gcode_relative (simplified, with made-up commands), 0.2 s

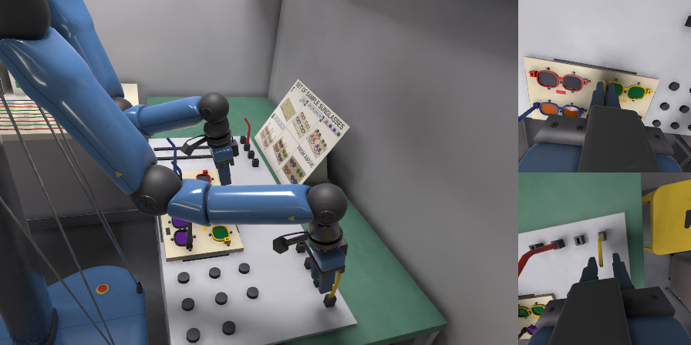R 613 -449 906, 21 0 -98, 0 -100 0, 30. L 481 -81 930, 20 -1 -98, -1 -100 0, 7. Base. Camera 253 -875 1503, 32 78 -54, 95 -30 13

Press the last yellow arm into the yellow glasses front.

T1 G91 G1 X-0.1 Y0.6 Z-0.5
T2 G91 G1 X0.0 Y0.0 Z0.0 A0.0 B0.0 C0.0 S0.0
